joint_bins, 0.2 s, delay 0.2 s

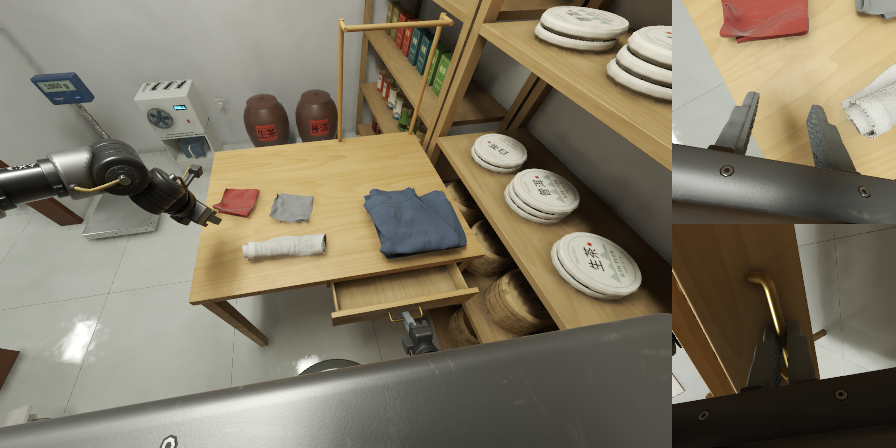R joints -36 15 -21 103 23 -8 99, 296 -258 714, 84 0 -54, -54 -1 -84, 8. L joints 88 42 -108 99 -54 -21 103, 603 284 943, 40 -7 -92, -60 -77 -20, 46. Torso joints 818. Base. Head -9 54. Camera 124 -12 1504, 57 -9 -81, -15 -99 0

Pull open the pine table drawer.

123 128 128 128 129 132 128 0 128 128 128 128 128 128 128 106 128 128 128 128 128 128
